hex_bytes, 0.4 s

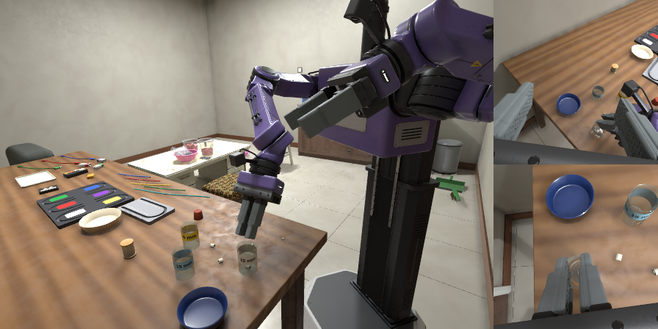R -17 302 462, -33 82 -47, -82 0 57, 14. L 77 62 372, -86 50 -7, -3 8 100, 94. Camera 1180, -2 32 95, 100 5 0

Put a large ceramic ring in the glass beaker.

7E880348B800800800DA3800800800800800800000
